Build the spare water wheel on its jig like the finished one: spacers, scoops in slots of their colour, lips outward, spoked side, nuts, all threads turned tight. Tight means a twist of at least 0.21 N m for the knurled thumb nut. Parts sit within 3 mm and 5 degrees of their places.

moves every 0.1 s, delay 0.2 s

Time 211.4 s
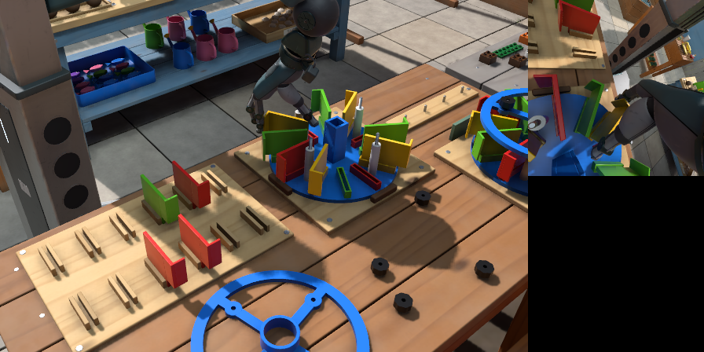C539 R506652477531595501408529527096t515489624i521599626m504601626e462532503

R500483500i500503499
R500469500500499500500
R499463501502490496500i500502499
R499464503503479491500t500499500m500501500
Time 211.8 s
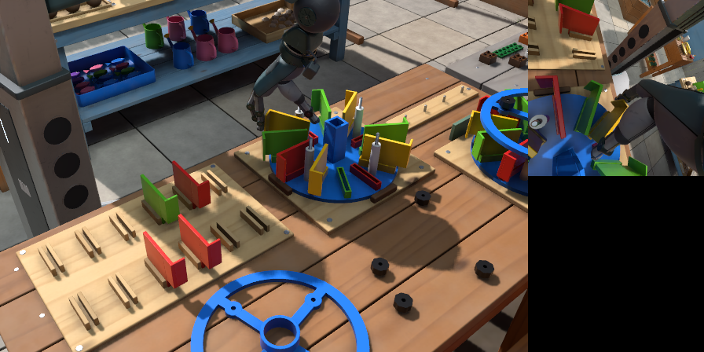C539 R507649477531595501408529527096t515489623i520599626m504601626e461530504

R500473504504470487500i500503499m500503500
R500483505503466486500
R501491505502464487500t500501501i501505499
R501494505501463487500i501505499
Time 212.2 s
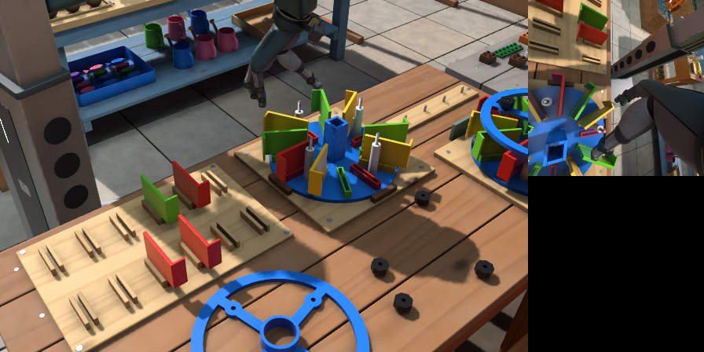C539 R507634479541589517409542498096t515489623i520598626m504603626e453514508

R501495505499462488500
R502496505498461488500
R503497505497461490500
R503497506495462491500i500502499
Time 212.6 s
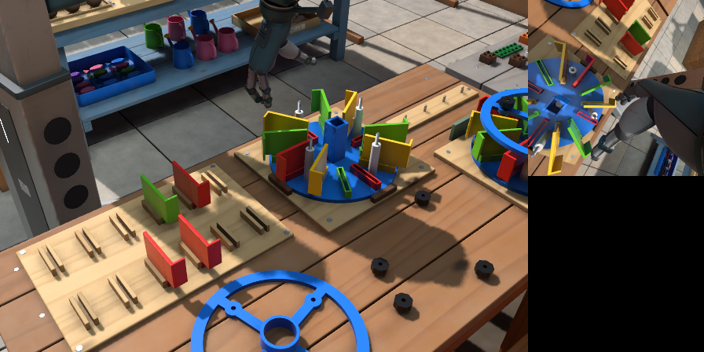C539 R507631482541581541433557453096t515489623i521602625m504604626e448509509

R503498507494462491500
R503498507493462492500
R503498507492462493500
R503498507490462493500
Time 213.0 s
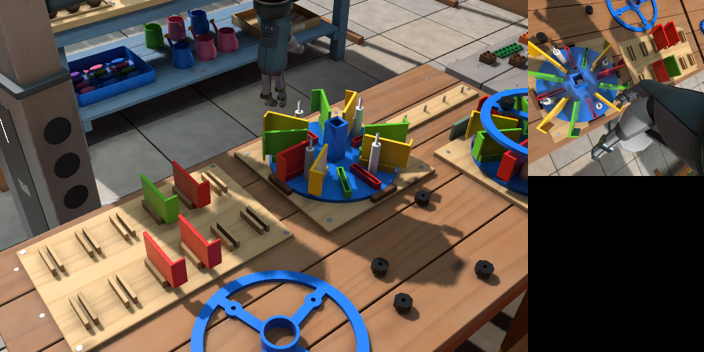C539 R508630485527580554471560425096t515490623i521600626m504604626e447506510

R503499508489462494500
R503499509488462495500
R503499510488463495500
R503499510487465496500
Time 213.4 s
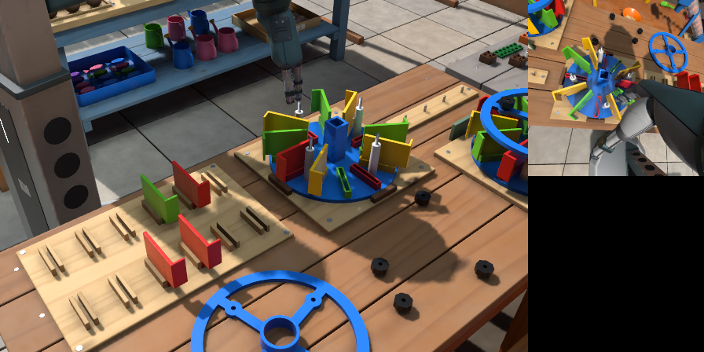C539 R508630487505586551523549416096t515490623i521600626m504604626e445504513

R502499508489472497500
R501500506492481498500
R501500503496490499500
hold
